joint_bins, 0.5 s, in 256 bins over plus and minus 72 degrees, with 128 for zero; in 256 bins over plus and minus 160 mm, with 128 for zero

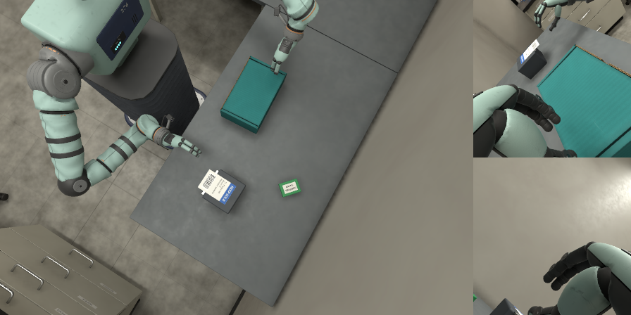R joints 35 60 -80 127 -31 -104 141, 439 -199 912, 89 -1 -46, 46 -1 89, 31, tips 13 18 104, 18 61 105, 3 61 105. L joints 62 57 -44 83 131 -88 -30, 537 210 952, 1 0 -100, -7 100 0, 34, tips 13 -17 104, 18 -63 105, 3 -64 105. Torso joints 247. Base. Camera 655 -284 1888, -8 14 -99, 87 49 0

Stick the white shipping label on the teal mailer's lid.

126 132 129 106 119 136 149 106 128 128 128 128 128 128 128 128 128 128 128 128 128 128 128 128 116 128 128 128 128 128 128 128 128 128 128 128 128 128
